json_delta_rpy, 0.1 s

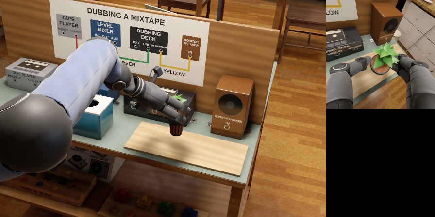R 958 -263 151, 76 -5 -65, 7 -99 15, 47, tips 0 -36 176, 15 30 177, -15 37 178. Base. Camera 271 -1103 841, 51 68 -53, 81 -58 4

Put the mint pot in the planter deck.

{"arm": {"position": {"x": -12.7, "y": 19.2, "z": 5.4}, "rotation": {"roll": 0.1, "pitch": 0.0, "yaw": -3.0}, "grip": 0.21}}
